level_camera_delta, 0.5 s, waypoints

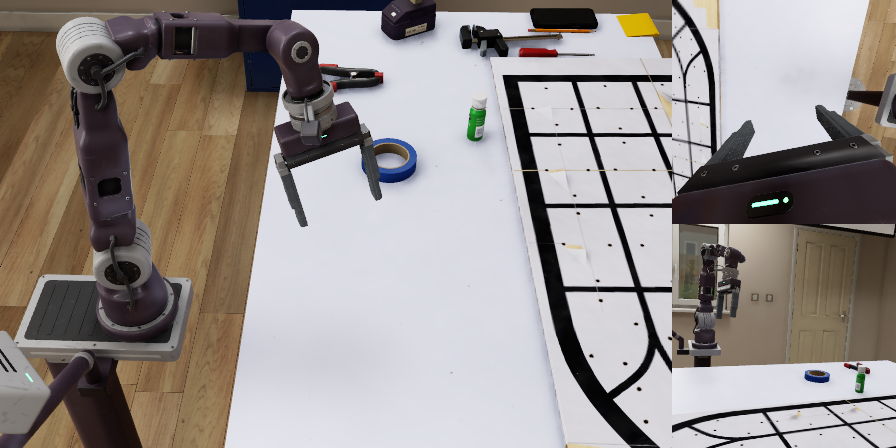R -5 810 863, 22 97 -12, -94 17 -30, 105. Camera 1073, -1 70 71, 100 1 0

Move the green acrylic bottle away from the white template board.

R552515584490460478495
